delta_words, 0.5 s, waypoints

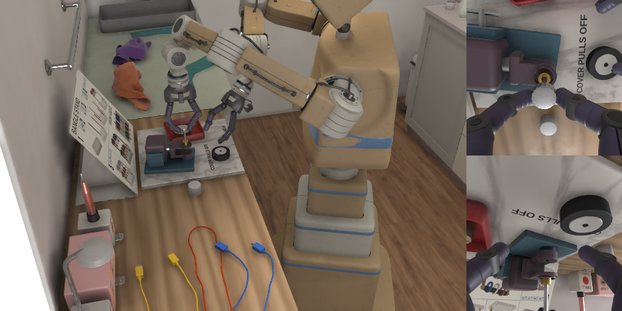R -92 836 1296, -56 75 -37, 55 0 -83, 71, tips 0 -44 146, 0 43 147. L -177 770 1230, 0 100 0, 98 0 20, 18, tips 0 17 145, 0 -17 146. Base. Camera 1711, -2 58 81, 100 4 0

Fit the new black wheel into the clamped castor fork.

R right 44 down 1 near 36 cw 12 open 1t500501501i500500500 L near 1 tipaway 0 close 15t500479490i500530485 B500500500
